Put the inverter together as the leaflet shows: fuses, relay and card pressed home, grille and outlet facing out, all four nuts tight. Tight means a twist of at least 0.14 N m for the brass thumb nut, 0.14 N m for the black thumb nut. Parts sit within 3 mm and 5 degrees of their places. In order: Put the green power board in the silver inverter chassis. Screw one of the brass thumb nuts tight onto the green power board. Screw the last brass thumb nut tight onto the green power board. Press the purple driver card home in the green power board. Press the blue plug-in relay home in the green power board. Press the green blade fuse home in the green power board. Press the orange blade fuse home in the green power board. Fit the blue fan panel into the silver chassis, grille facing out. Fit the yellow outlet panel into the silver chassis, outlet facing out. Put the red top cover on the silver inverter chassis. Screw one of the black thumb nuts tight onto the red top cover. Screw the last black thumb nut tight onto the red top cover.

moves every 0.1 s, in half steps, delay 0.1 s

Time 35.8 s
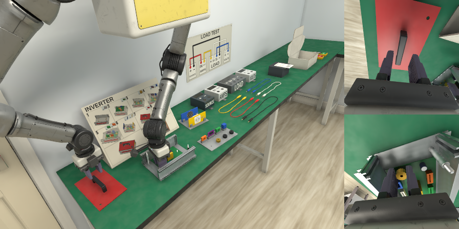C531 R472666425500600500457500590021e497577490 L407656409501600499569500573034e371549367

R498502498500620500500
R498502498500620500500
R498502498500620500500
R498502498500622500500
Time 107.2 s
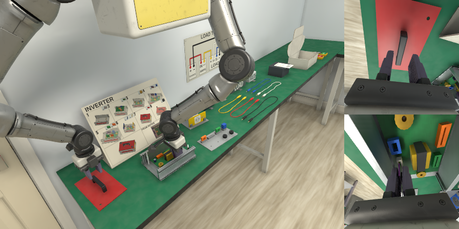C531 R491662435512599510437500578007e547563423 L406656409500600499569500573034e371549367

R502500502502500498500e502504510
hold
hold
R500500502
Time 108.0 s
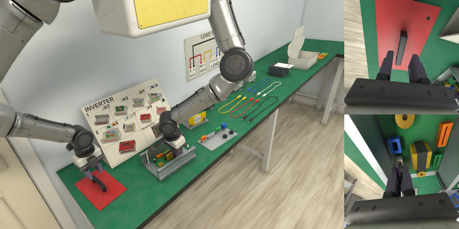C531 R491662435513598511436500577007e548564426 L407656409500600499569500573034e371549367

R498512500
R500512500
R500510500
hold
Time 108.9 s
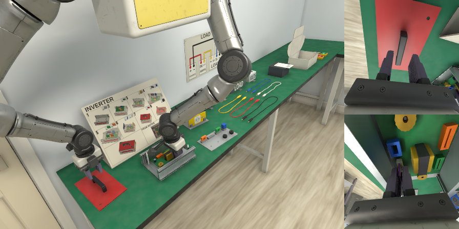C531 R491665435514598512436500577007e546565426 L407656409500600499569500573034e371549367

R500528502
R500530502
R500528502
R500520502
R500512502
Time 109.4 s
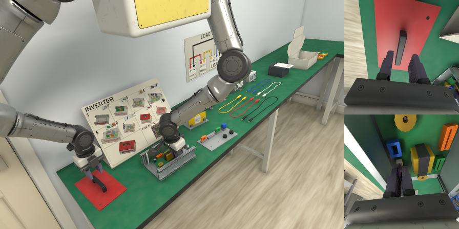C531 R491665435514598511436500577007e546565426 L407656409501600499569500573034e371549367

R500504500
R500500500
R498498500
hold
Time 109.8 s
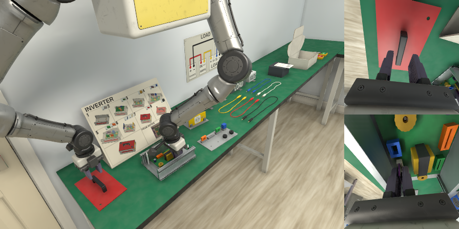C531 R491665435514598512436500577007e546565426 L407656409500600499569500573034e371549367

hold
R498498500500500500510
R500498500500500500507
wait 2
R500500500
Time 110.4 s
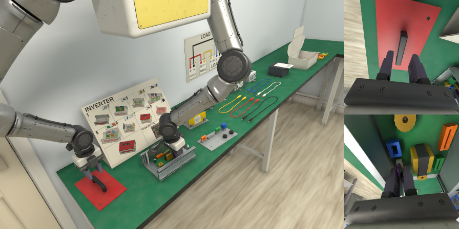C531 R491664435514598511436500577016e546565426 L406656409500600499569500573034e371549367

hold
R500488500
R502464502e521488492
R516448511500500502515e543482492
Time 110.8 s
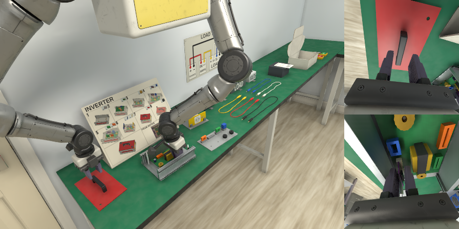C531 R491662435514598511436500577014e546565425 L406656409500600499569500573034e371549367

R538444531498500502500e563476498
R560450550496502503500e576474512
R573464562497502505500e580476526
R577478565497502505500e580480536
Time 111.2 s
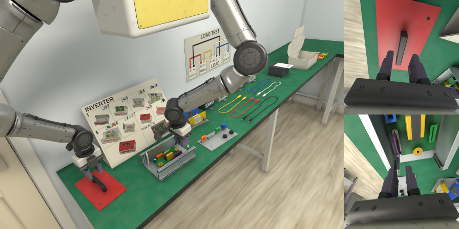C531 R500651442512599510437500578023e559560426 L406656409500600499569500573034e371549367

R580488567497502505500e575480543
R580492567497502505500e572480550
R580496567495502505500
R580500567495502505500
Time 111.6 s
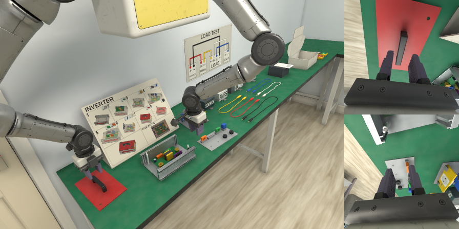C531 R517648457508599507438500579029e575555435 L406656409500600499569500573034e371549367

R577502565497502505500e560474560
R577504565497502505500e557474567
R577506565497502505500e553472567
R577510565497502505500
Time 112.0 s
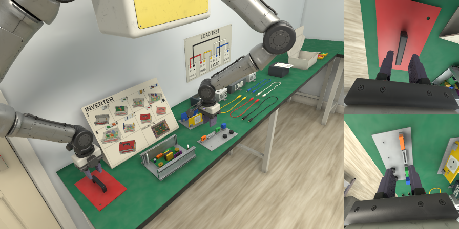C531 R533649471505600503439500580029e588550448 L406656409500600499569500573034e371549367

R577512565497502505500
R570514558497500505500
R557516546497500505500
R536520530e512494541
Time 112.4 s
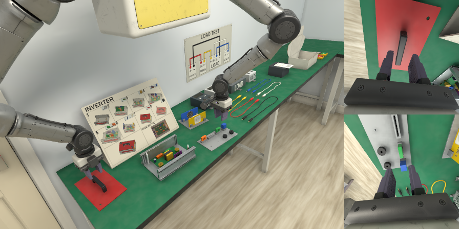C531 R549651484501600501440500580029e597544461 L407656409501600499569500573034e371549367

R515524514
R502520502
R498510498
hold
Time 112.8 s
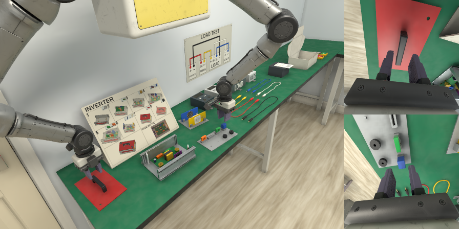C531 R552656487500600500440500580029e598545467 L406656409500600499569500573034e371549367

hold
hold
R500522500500502500500
R502542500
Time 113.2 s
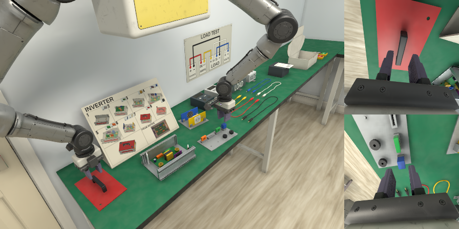C531 R552656487500600500440500580029e598545467 L407656409500600499569500573034e371549367

R500548498
R500540498498500500470
R500524502
R500510502
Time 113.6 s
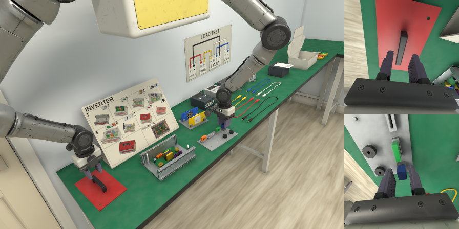C531 R552666487500600500441500581029e593551467 L406656409500600499569500573034e371549367

hold
hold
hold
hold
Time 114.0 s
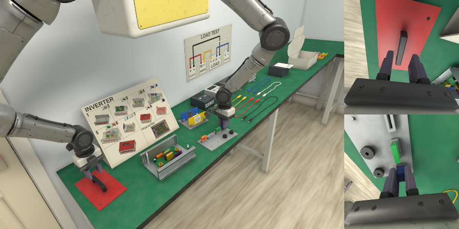C531 R552666487500600500441501581015e592552467 L407656409500600499569500573034e371549367

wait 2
R500476500
R495452497
R478440482e523468483
R457442463e512480467
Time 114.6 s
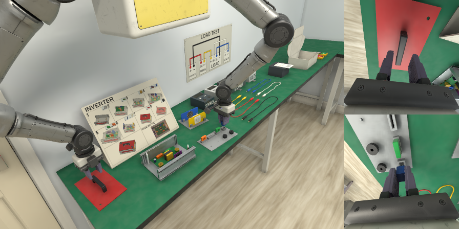C531 R551659486501600500441501581015e595548466 L407656409501600499569500573034e371549367

R435454447500498500500e495496450
R425468437e477512441
R420478433e466518439
R418484434500498500500e460522438
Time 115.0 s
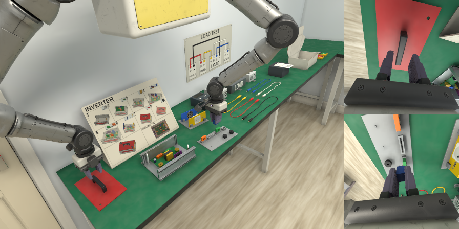C531 R538650475501600500440501580015e594547457 L406656409500600499569500573034e371549367

R418486434e456522439
R418488434500498502500e452522442
R420490432e451520442
R420490432500498500500e445520445
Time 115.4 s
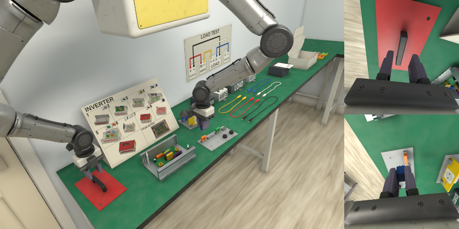C531 R520647460500600500439500579015e585552443 L407656409500600499569500573034e371549367

R420492433e441518446
R420494433500498500500e439516448
R420496432e438514453
R420496432500498500500e435512455
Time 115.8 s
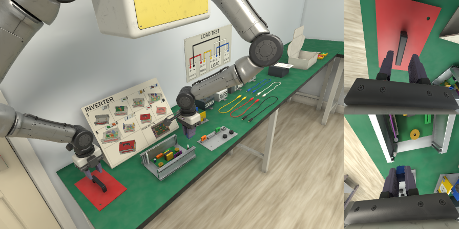C531 R503646445500600500438500578015e573556431 L407656409500600499569500573034e371549367

R420498433e433510458
R423500437500498500500e434508462
R435504445e442508472
R449508457
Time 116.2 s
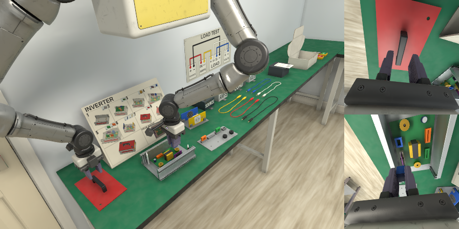C531 R487646431500600500437500578015e558558422 L406656409500600499569500573034e371549367

R473518477e474512501
R493522493e491516518
R503516504
hold
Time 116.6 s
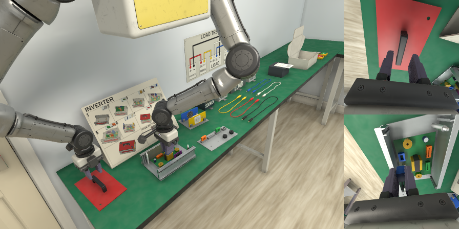C531 R482649427500600500437500578015e551560422 L407656409500600499569500573034e371549367

hold
hold
R500520500500498500500
R498540498
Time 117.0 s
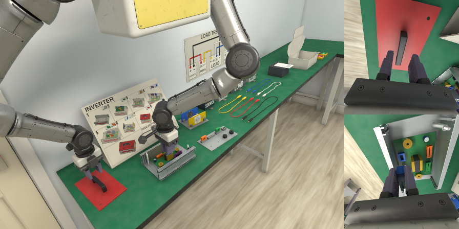C531 R482650427500600500437500578015e551561422 L407656409500600499569500573034e371549367

R498546500
R500540500
R500532500
R500522498
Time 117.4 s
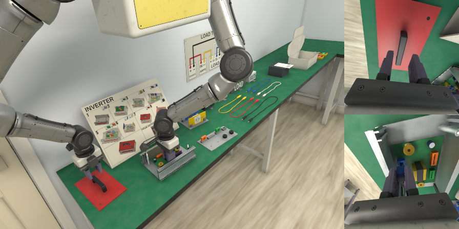C531 R482659427500600500436500577015e548564425 L407656409500600499569500573034e371549367

R498518500
R500516500
hold
hold
R500506500
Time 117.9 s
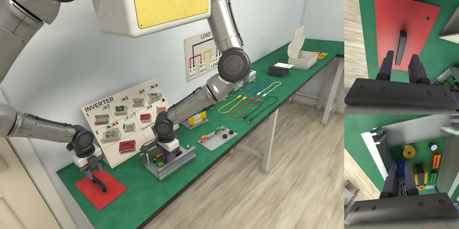C531 R482661427500600500436500577015e546565425 L407656409500600499569500573034e371549367

R500498500e507504507
R500496500e507502507
Re502500502
R500502500
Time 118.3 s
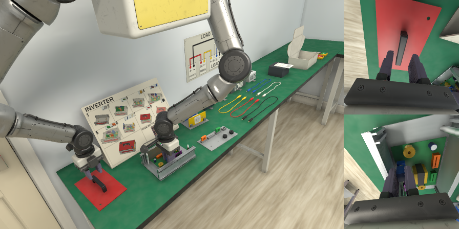C531 R481661427500600500436500577015e547565426 L407656409500600499569500573034e371549367

R500508500
R500512500
R500516500
hold
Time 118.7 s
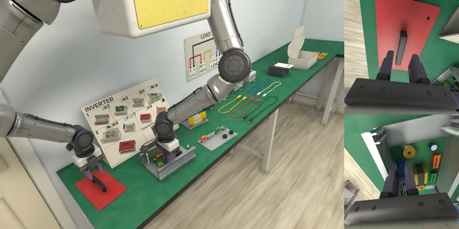C531 R482661427500600500436500577015e546565426 L407656409500600499569500573034e371549367

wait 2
R500520500
R500524500
R500528500
R500530500
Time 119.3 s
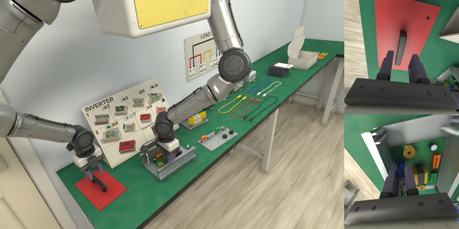C531 R482661427500600500436500577015e546565426 L407656409501600499569500573034e371549367

R500532500
hold
R498500498500500500500
hold
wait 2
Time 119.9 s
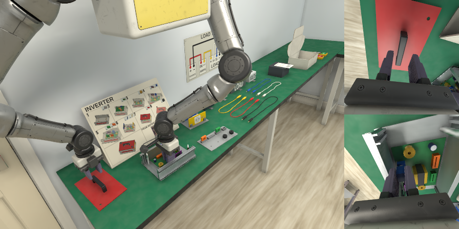C531 R481661426500600500436500577015e546565425 L406656409500600499569500573034e371549367

hold
R501494504 L500502500
R503488504
R502492502
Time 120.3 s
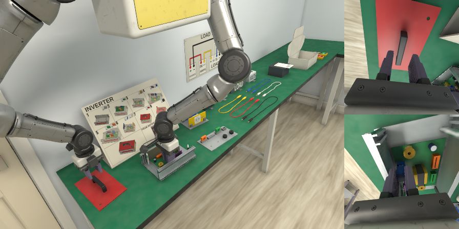C531 R481661427500600500436500577015e546565425 L406656409500600499569500573034e371549367

R502500500
R498504502
R500506502
R500504500
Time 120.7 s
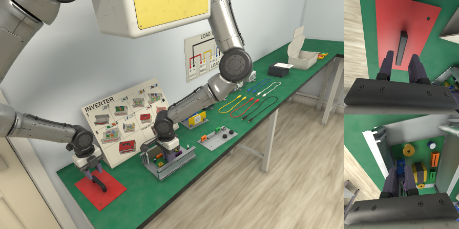C531 R482660427500600500436500577015e547565425 L406656409500600499569500573034e371549367

hold
hold
R500502500
R500506498
R500508498
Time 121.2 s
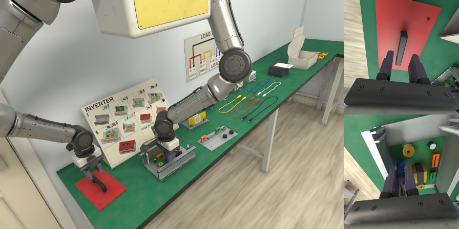C531 R482660427500600500436500577015e547565425 L407656409500600499569500573034e371549367

R500508500
R500510500
R500514500
hold
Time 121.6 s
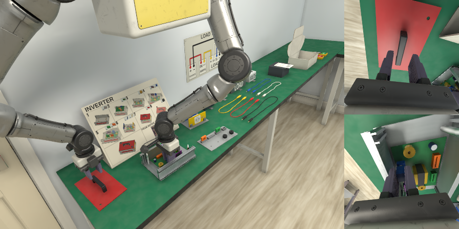C531 R482661427500600500436500577015e546565425 L407656409500600499569500573034e371549367

hold
R500510502
R500504502
hold
hold
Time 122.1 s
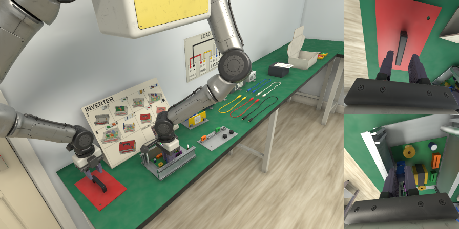C531 R482661427500600500436500577015e546565425 L407656409500600499569500573034e371549367

hold
R502504502
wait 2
R502506502
R502508502
R500512502
R500514502
hold
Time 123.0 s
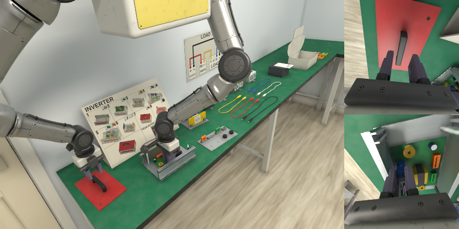C531 R482661427500600500436500577015e546565425 L407656409500600499569500573034e371549367

hold
R500510502
R500504502
R500500502
R500496502e503500506
hold
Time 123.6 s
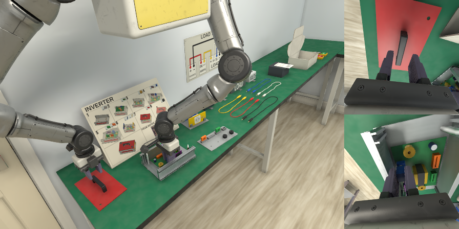C531 R482661427500600500436500577015e546565425 L407656409500600499569500573034e371549367

hold
R502500500
hold
hold
R500502500
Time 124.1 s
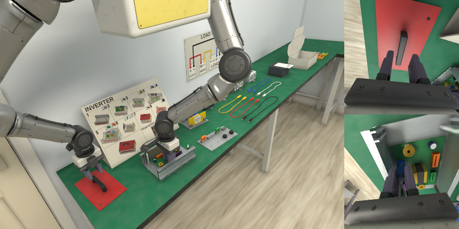C531 R482661427500600500436500577015e547565426 L407656409500600499569500573034e371549367

R500504500
R500504500
R500504500
hold
R500504500
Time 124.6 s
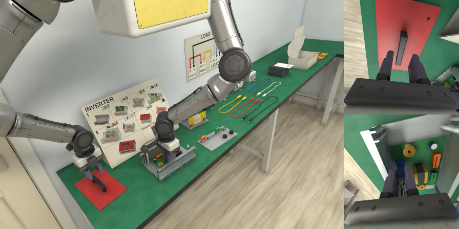C531 R482661427500600500436500577015e547565426 L407656409500600499569500573034e371549367

hold
hold
R498502500
R498500500
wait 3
R498502500
R498504500
R498506500
R498508500
R498510500
hold
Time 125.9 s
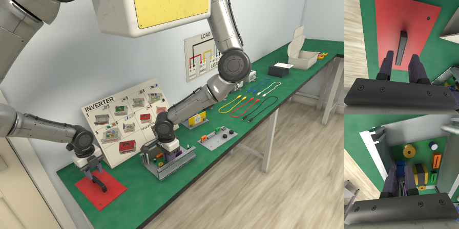C531 R482662427500600500436500577015e546565426 L407656409500600499569500573034e371549367

hold
R500516500
R500524500
R500530500
R500536500
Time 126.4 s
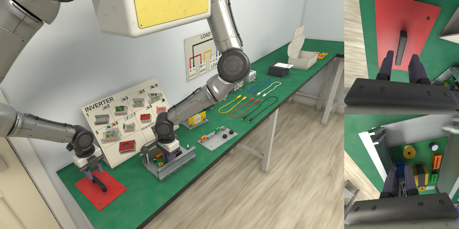C531 R482662427500600500437500577015e546565426 L407656409501600499569500573034e371549367

hold
hold
R500518500
R500510500
